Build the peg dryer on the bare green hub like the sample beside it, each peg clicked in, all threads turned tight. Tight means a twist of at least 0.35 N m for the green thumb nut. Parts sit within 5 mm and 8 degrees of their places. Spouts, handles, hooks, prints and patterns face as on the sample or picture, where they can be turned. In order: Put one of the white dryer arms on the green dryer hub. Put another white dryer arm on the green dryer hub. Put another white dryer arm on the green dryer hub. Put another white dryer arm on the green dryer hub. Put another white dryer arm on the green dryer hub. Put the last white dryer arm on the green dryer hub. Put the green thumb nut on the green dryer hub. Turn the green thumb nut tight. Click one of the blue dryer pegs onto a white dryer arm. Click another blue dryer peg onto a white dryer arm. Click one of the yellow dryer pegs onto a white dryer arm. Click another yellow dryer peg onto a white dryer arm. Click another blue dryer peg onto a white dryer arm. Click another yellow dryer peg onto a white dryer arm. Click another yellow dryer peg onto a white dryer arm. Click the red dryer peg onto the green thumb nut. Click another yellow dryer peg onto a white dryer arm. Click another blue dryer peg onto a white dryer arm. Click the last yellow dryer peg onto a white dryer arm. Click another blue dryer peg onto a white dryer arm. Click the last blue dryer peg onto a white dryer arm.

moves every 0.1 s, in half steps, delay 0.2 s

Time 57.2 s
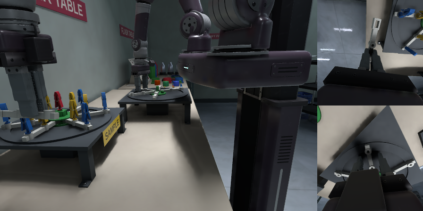C516 R477549497500600499558501581053e496425484 L445526330501600500523500597011e493422345

R502498500500500500500
R502492500
R502482500500498500500
R498468499500494500500
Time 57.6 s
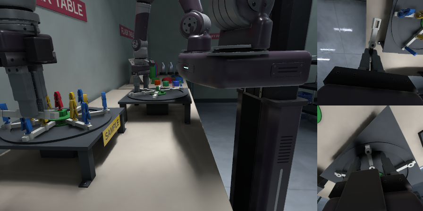C516 R477549497500600499558501581062e497425484 L445526330501600500523500597011e493422345

R493456496500490500500
R474460494500484500500
R450478489500476500500
R428500484500470500500
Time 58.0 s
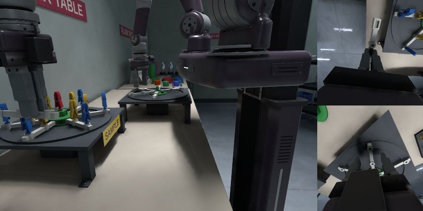C516 R474541496500600499552501585062e499420480 L445526330501600500523500597011e493422345

R413516481500466500500
R405526479500464500500
R405534479498462500500
R405542479499462502500
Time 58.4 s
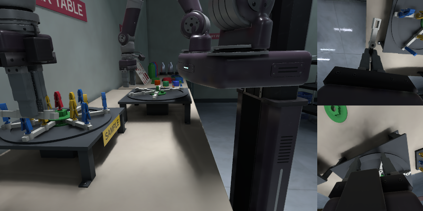C516 R457544493501600500531500595062e489426478 L444526330501600500523500597011e493422345

R407546479500462502500
R407548479500462502500
R407548479500464502500
R411548480499464504500
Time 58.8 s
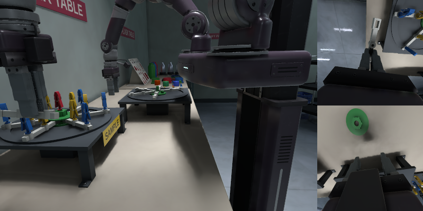C516 R437553488502600499503501600062e476439475 L445526330501600500523500597011e493422345

R420548482499466504500
R438542488500474502500
R461534493500484502500
R481522496
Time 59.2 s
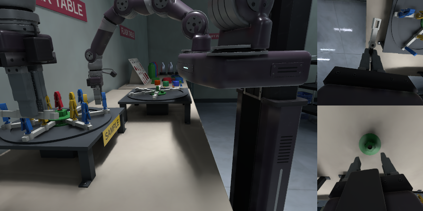C516 R420563484501600499480501598062e467455473 L445526330501600500523500597011e494422345

R496510499
R500502500
R502500500
hold
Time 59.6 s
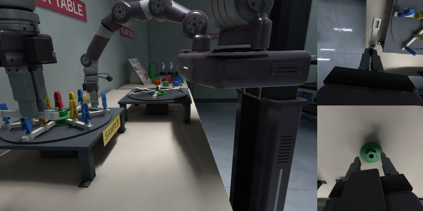C516 R418567484501600499477501597062e466459472 L445526330501600500523500597011e494422345

hold
hold
R502504501
R502512501500498500500
R501522504
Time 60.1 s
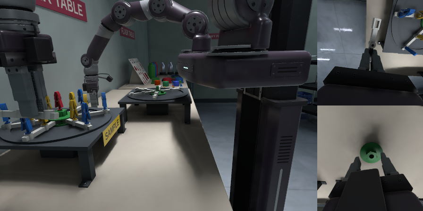C516 R418567484500600499477501597062e465460472 L445526330501600500523500597011e493422345

R501528506
R503524503
R502516501
R502506501
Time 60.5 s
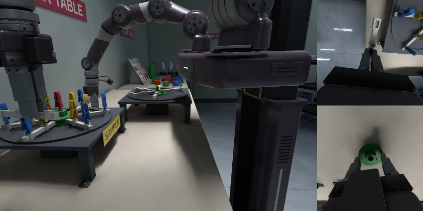C516 R418572485501600499476501597062e465464473 L445526330501600500523500597011e493422345

hold
hold
hold
R502498500500500500460
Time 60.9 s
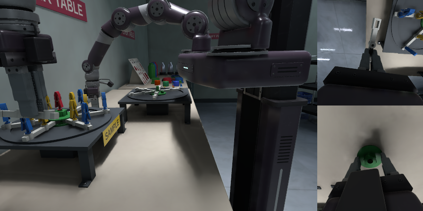C516 R418574485501600499476501597062e465465473 L445526330501600500523500597011e493422345

R502498500500500500460
R502498500500500500460
R502498500500500500465
hold
hold
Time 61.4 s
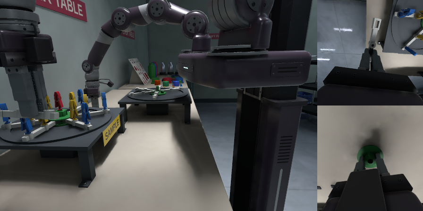C516 R418574485501600499476501597034e465465473 L445526330501600500523500597011e493422345

R502494500 L504498509500504500500
R504486501500498500500 L507498523500510500500
R511474504500492500500 L512500544500520500500
R524462507500484500500 L518500570500530500500
R535454510500474500500 L522500587500538502500
R546452514500468500500 L524500593502540500500
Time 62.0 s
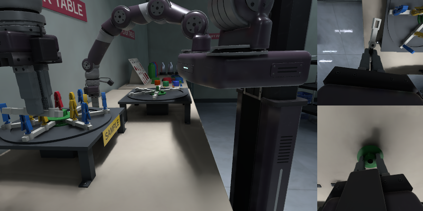C516 R419570485501600499472501596034e466460474 L446526337501600500533500595011e495420350

R553452516500464500500 L524500595502540500500
R553452516501464498500 L521500592502540500500
R553452516501462498500 L522502593502540500500
R553452514500462498500 L522502593502540500500
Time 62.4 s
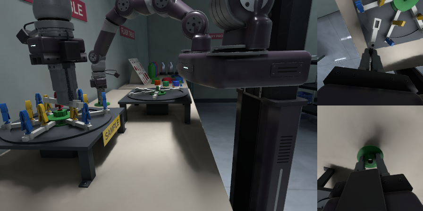C516 R428561488500600499451501587034e472447476 L451527356500600499558500581011e497417360

R553452516500464500500 L524502593502540500500
R555452516502464500500 L522500593502542500500
R555452516501462498500 L522500593502542500500
R553452514500462498500 L524500593502540500500
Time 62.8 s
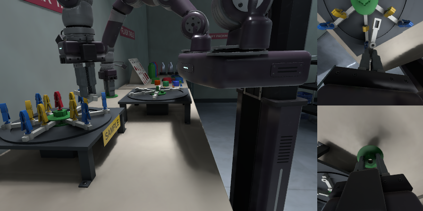C516 R439551492500600499429500571034e480435477 L455527376501600499579500561011e499417370

R551454515500464498500 L524502593502540500500
R551454515501466498500 L521502592502540500500
R544460512501470498500 L521502592502540500500
R533470509500478500500 L521504592502540500500
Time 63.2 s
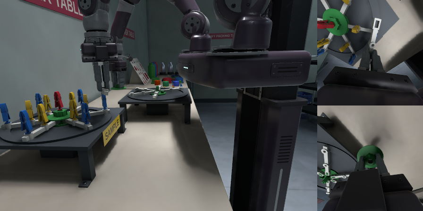C516 R450541495500600500413500549034e489426478 L459528395501600498594500535011e501418380

R520482506500472500500 L521510592504540501500
R508492500500454500500 L521518592504540499500
R501498498501432498500 L521524590502540500500
R501498498502418500500 L520526588502540500500
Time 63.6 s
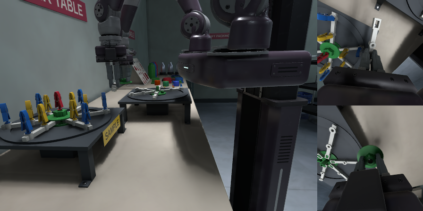C516 R455536497500600500404500529034e493422478 L464530414500600499600500507011e502421391

R502498500500410500500 L517524574502534500500
R502496500500406500500 L513516556502526500500
R501498498500410500500 L508508533502534501500
R501498498502422500500 L503502512502556501500
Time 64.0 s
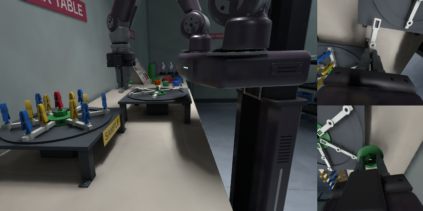C516 R455536497501600500405501470034e492422478 L467535431501600499598499480011e502427401

R501498498502444500500 L502500501502580500500
R501496498500474500500 L501498498500596500500
L501498498500606500500
L502500500500608500500
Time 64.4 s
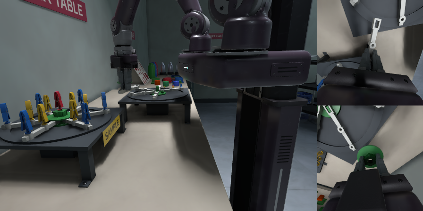C516 R455536497501600501430501428034e492422478 L468536434500600500579500439011e502427401

R501498498500500502500 L502498500500608500500
R501498498 L501498498500608500500
L501498498500608498500
L501498498500610500500
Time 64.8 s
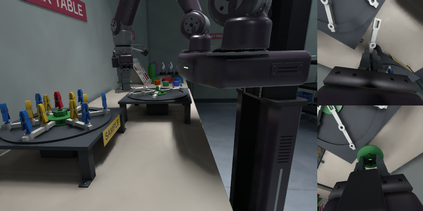C516 R455536497500600501431501428034e493422478 L468536435499600500513500401011e502427401

L502498500500610500500
L503498497500608500500
L501498498500608500500
L501498498500608500500
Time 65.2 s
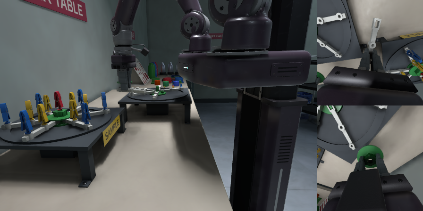C516 R455536497500600501431501428034e493422478 L468536435500600500438500421011e502427401

L502498500500610500500
L502498500500610500500
L504498499500610500500
L503498497500608500500
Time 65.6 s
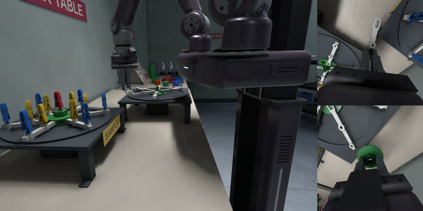C516 R455536497500600501431501428034e493422478 L468536435500600500401500488011e502428401

L501498498500608500500
L501498498500610500500
L501498498500610500500
L502498500502608500500
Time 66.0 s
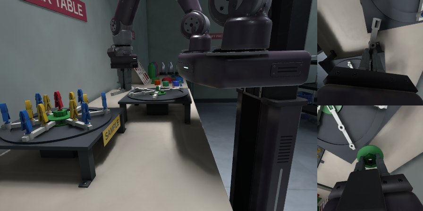C516 R455536497500600501431501428034e493422478 L468536434500600500422500563011e502428401

L502498500502608500500
L501500498500610500500
L501498498500602500500
L503498497500592500500
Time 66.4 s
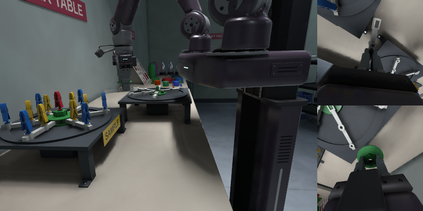C516 R455536497500600501431501428034e493422478 L468536435501600500490500600011e502428401

L501498498500566500500
L501498498500532500500
L502498500
hold
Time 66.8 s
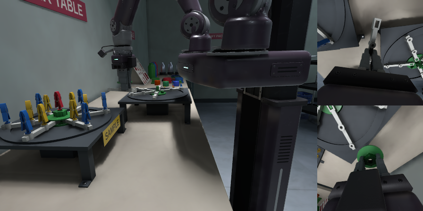C516 R455536497500600501431501428034e493422478 L468536434501600499546500589011e502428401

hold
B497499499
B488495494
L503498497500502500500 B474489488
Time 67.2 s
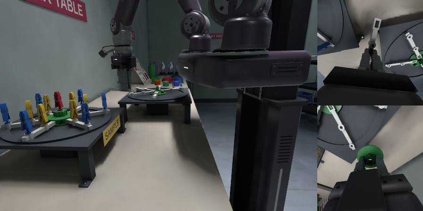C516 R455536497500600501430501428034e493422478 L468536435501600500547500588011e502428402

L508496500500502502500 B461483482
B451479478
B445477475
B443476474
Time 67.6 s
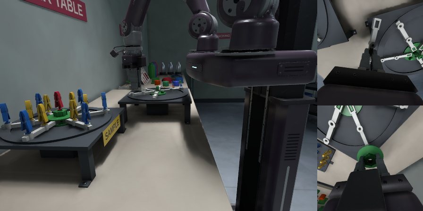C516 R474536509500600501427501432034e511422488 L484536446500600500551500586011e517427411

L497500497 B446477474
B451479476
B459483480
B471487486
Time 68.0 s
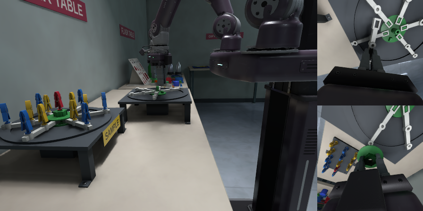C516 R504536526500600500422500437034e539422502 L509536462500600500558500582011e539428425

B484493493
hold
hold
hold
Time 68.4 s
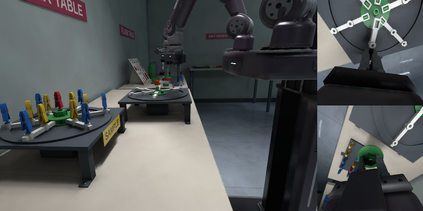C516 R516536531500600500421500439034e549422506 L519535467500600500560500580011e547428429

hold
R507498503500500500500
R506496501
hold
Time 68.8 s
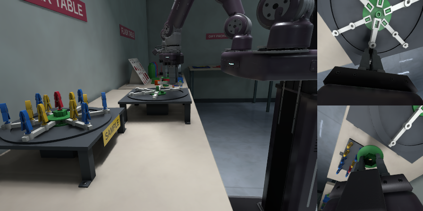C516 R515536531500600501421501439034e549422506 L518536467500600500560500580011e547428429

hold
hold
hold
L507506494
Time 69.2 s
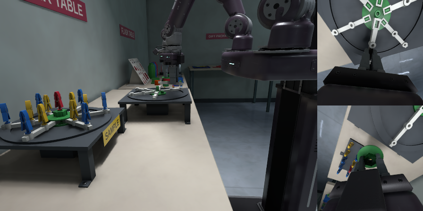C516 R515536531501600501421501439034e549422506 L518536467500600500560500580011e547428429

L510514491
L512520491
L510522491
L507516494
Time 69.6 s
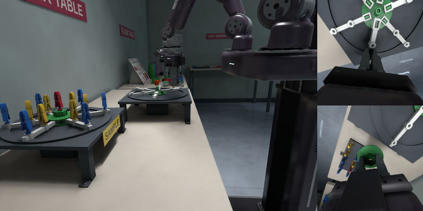C516 R515536531501600501421501439034e549422506 L519539466500600500560500580011e547429430

hold
L501500498
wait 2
L502498500505500495500
L502498500510500491500
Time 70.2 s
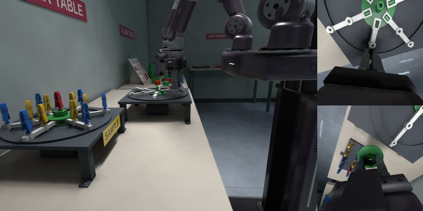C516 R515536531501600501421501439034e549422506 L520541465500600500560500580011e547430430

L502498500509500494500
hold
L501498498502500500500
hold
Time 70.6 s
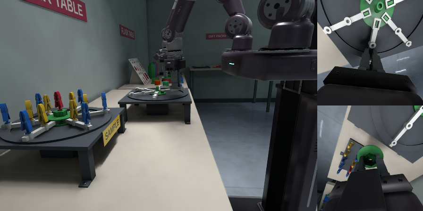C516 R515536531501600501421501439034e549422506 L520541466504600505559494580011e545430429

hold
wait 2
L502498500
L502498500501500498500
hold
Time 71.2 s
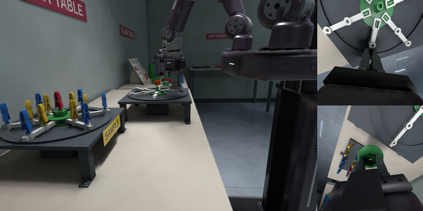C516 R515536531501600501421501439034e549422506 L520541466505600505559493580011e545430429

hold
hold
L501498498502500500500
hold
L501498498503500497500
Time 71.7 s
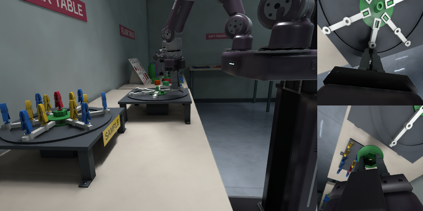C516 R515536531501600501421501439034e549422506 L520541466506600506559492580011e545430428

hold
L501498498504500499500
hold
hold
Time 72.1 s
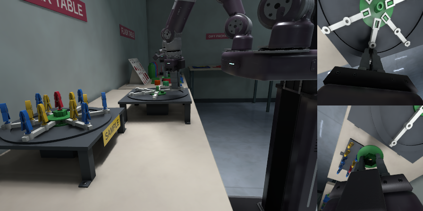C516 R515536531501600501421501439034e549422506 L520541466506600507559491580011e547433425

hold
hold
L501498498503500497500
hold
L503498497503500497500
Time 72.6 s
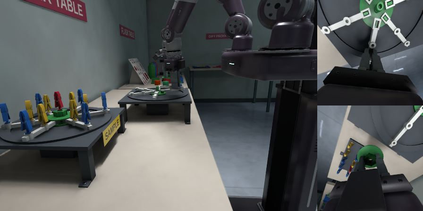C516 R515536531501600501421501439034e549422506 L520541466506600507559490580011e548434424

L501498498
hold
L501498498502502500500
hold
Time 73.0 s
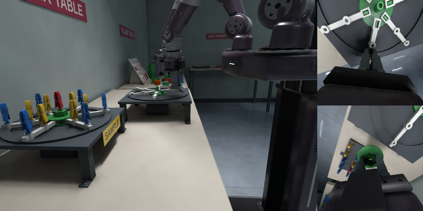C516 R515536531501600501421501439034e549422506 L520541466508599509558488581011e551440420

hold
hold
hold
hold
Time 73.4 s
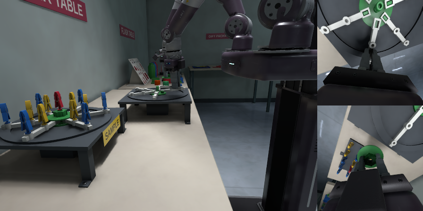C516 R515536531501600501421501439034e549422506 L520541466508599509559488580011e552442419

L502498500502500500500
L502498500501498498500
Le519546477
L501498498502500500500
hold
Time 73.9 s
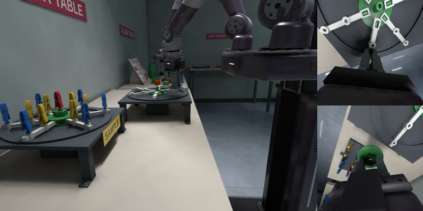C516 R515536531501600501421501439034e549422506 L520541466508599510558487581011e552443418

hold
hold
L501502498
L502504500500500500500
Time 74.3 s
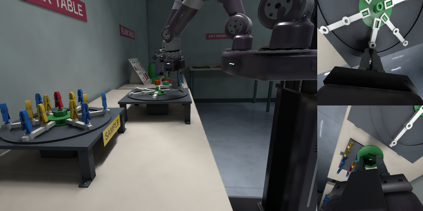C516 R515536531501600501421501439034e549422506 L520541466508599510558487581011e553444417

L502504500498500500500
L500506500
L500508500498500500500
L500506500
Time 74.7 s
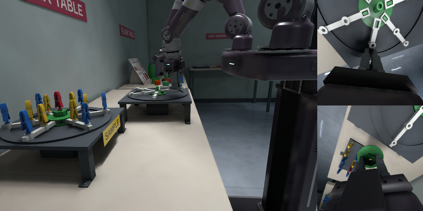C516 R515536531501600501421501439034e549422506 L520542466508599509558488581011e553446418

hold
Re498500500 L501500498e510526489
hold
hold
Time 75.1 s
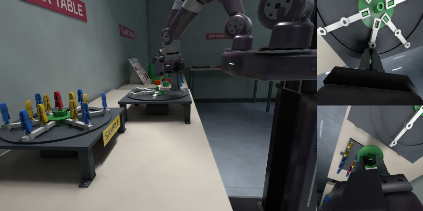C516 R515536531501600501421501439034e549422506 L520543467508599509558488581011e553448418

hold
hold
L500500498
hold
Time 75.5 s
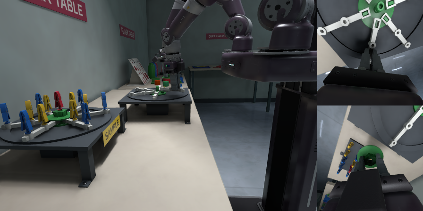C516 R515536531501600501421501439034e549422506 L520543467508599509558488581011e554450417

L501504496
L501508496
L501512498
L501514498502500500500
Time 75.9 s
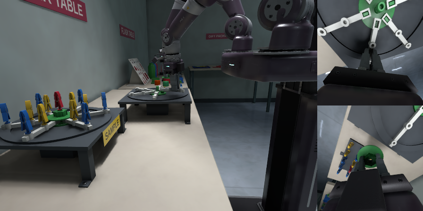C516 R515536531501600501421501439034e549422506 L520545466508599509558488581011e553450417

L501512498
L501508498
hold
hold
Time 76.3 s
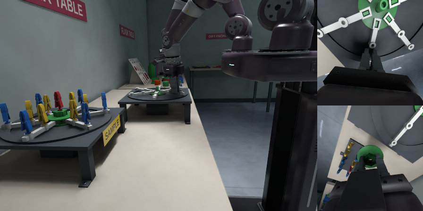C516 R515536531501600501421501439034e549422506 L519547466508599510558487580011e553452417

hold
Re498500500 L501502498498500499526e507526494
hold
hold
hold
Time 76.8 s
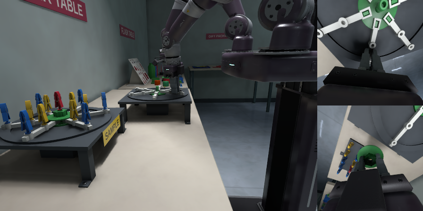C516 R515536531501600501421501439034e549422506 L519547466508599509558488580032e554455416

R500496490500498500500 L503492497
R495496477500494500500 L503482497500498500500
R487494452500484500500e496500491 L498470490500496500500e501472496
R478492423500476500500e490492457 L491460479499492502500e500458492
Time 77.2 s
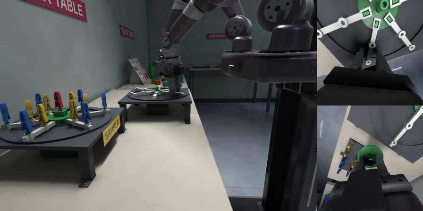C516 R514536530501600501421501438034e548422505 L519547466509599509558488581037e554454416

R471492400500470500500e495496470 L483458461495484505500e499450486
R466492391500466500500e484494442 L473466437493478506500
R466492389499466502500 L464472418495476503500
R465492387499464502500 L458476407495474503500
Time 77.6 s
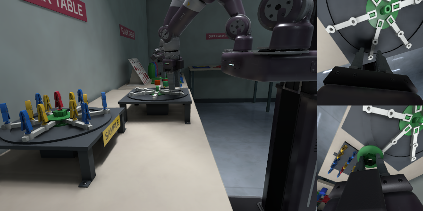C516 R509535514501600501434502425034e546420495 L517539461506600508551491586037e554445412

R469494392498466500500 L455476404493472504500
R468496399498468500500 L456476401493470504500
R475502420498474500500 L456474401492470502500
R483508446498484500500 L456474399490470502500
